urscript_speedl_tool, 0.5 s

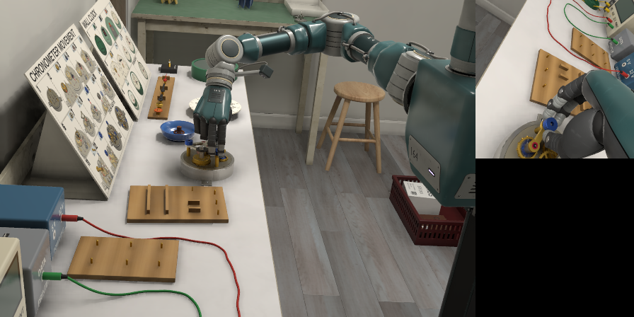R -3 552 1208, 0 100 -6, -14 -6 -99, 9, tips 12 32 124, 24 57 125, 6 56 125, -10 41 57, -22 41 51. Camera 623, 3 43 90, 100 -8 0

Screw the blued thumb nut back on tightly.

speedl(in_tool([-0.002, 0.000, 0.001, 0.00, -0.10, 1.49]), a=5)
rq_move(255)
set_thumb([0.006, 0.001, -0.001])
set_index([0.000, 0.000, 0.000])
set_middle([0.000, 0.000, 0.000])
set_ring([0.000, 0.005, -0.002])
set_little([0.000, 0.000, 0.000])
